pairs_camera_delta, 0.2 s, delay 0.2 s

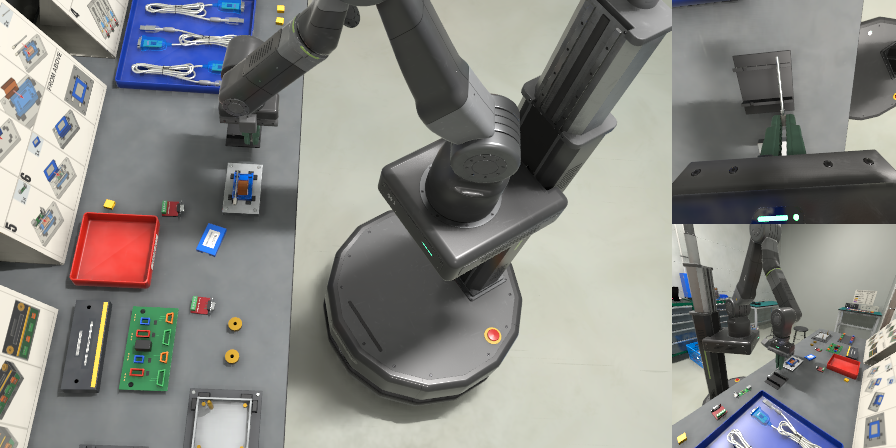R -172 -177 1347, -7 46 88, 100 5 5, 5. Base. Camera 1162, 7 -46 -88

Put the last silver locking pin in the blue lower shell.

position x=+1 y=+75 z=-56 rotation rx=+0.1 ry=-0.3 rz=-0.4 grip=-5 | base forward=+0 left=+0 turn_left=+0.0
